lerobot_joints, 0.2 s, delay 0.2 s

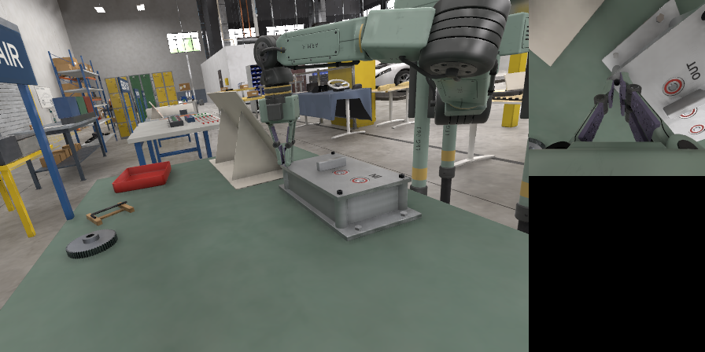R joints -21 110 79 109 67 93 60, 580 -269 954, 0 0 -100, -49 87 0, 9. Torso joints 615. Base. Camera 1068 248 1139, -60 -74 -30, -75 65 -12
{"j1.pos": -21.4, "j2.pos": 110.2, "j3.pos": 78.6, "j4.pos": 109.2, "j5.pos": 67.3, "j6.pos": 93.4, "j7.pos": 60.3, "grip.pos": 7, "t1.pos": 614.6, "forward.pos": 0.0, "left.pos": 0.0, "turn_left.pos": 0.0}

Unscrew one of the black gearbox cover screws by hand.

{"j1.pos": -22.1, "j2.pos": 110.7, "j3.pos": 78.5, "j4.pos": 110.0, "j5.pos": 66.4, "j6.pos": 93.0, "j7.pos": 4.5, "grip.pos": 0, "t1.pos": 614.0, "forward.pos": 0.1, "left.pos": 0.0, "turn_left.pos": 0.0}
